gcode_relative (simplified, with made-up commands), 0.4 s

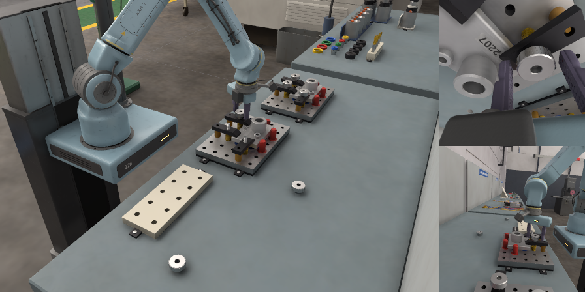R 414 268 91, 1 1 -100, -89 45 0, 48. Base. Camera 871 -672 667, -42 72 -56, 86 51 0

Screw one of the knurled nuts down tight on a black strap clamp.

G91 G1 X-0.4 Y19.4 Z0.7 A-0.5 B-0.2 C48.9 S48.0
